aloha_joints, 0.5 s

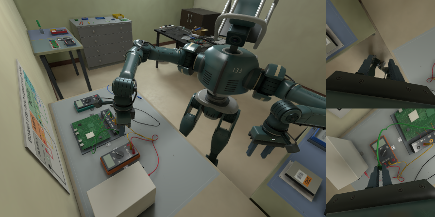R joints 110 29 -112 65 -77 82 -108, 612 -237 214, 15 -6 -99, -63 -77 -4, 10. L joints 102 64 -89 124 -86 95 -96, 386 261 202, 10 4 -99, 42 -91 1, 46. Torso joints 366. Base. Camera 881 98 709, -66 -36 -66, -53 84 6
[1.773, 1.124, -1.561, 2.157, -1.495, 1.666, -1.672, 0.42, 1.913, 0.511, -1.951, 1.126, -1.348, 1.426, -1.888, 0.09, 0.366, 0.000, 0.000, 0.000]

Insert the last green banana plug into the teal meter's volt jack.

[1.774, 1.124, -1.560, 2.157, -1.494, 1.667, -1.672, 0.42, 2.056, 0.911, -2.135, 1.531, -1.714, 1.235, -1.840, 0.00, 0.366, 0.000, 0.000, 0.000]
